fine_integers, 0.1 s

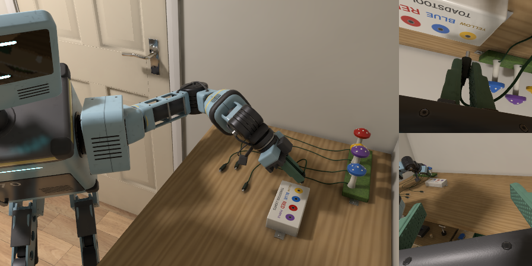R 405 -111 316, 23 97 -7, 97 -22 11, 110. L 285 740 85, 42 64 -64, -83 55 1, 11. Base. Camera 921 326 685, -82 18 -55, 21 98 1
40546,-11130,31583,-13916,-12297,-14175,11000,28474,74046,8515,-10976,20498,5238,1147,0,0,0

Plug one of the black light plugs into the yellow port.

40547,-11128,31583,-13915,-12298,-14175,11000,28631,73806,8085,-10971,20499,5235,0,7,-2,-2
